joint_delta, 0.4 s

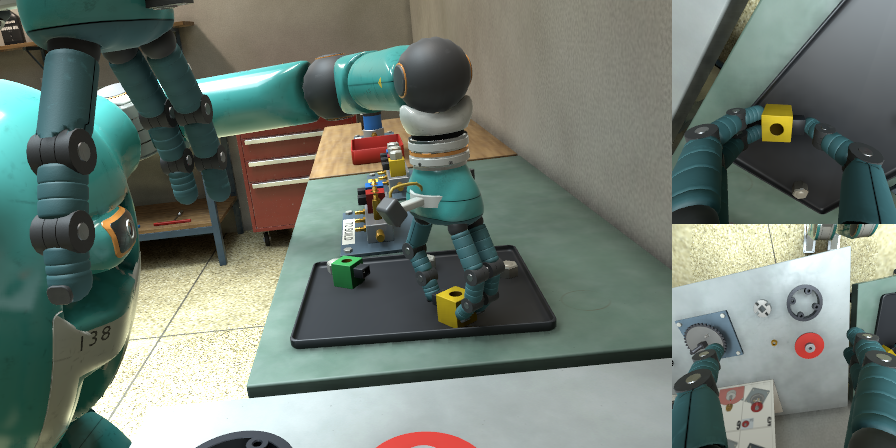R joints 17 133 29 101 -47 95 122, 408 -328 238, 0 0 -100, 0 100 0, 126, tips 0 -75 146, 12 74 147, -12 74 147. L joints 115 33 -71 75 -89 94 -159, 556 -7 32, 0 0 -100, -70 71 0, 40, tips 0 29 145, 12 -28 147, -12 -28 147. Torso joints 387. Base. Camera 574 -616 317, -20 93 -30, 98 17 -13

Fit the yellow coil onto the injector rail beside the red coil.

R500501500500500500501500 L524523516515523530517484t500478492i500517495m500517494 B500500500
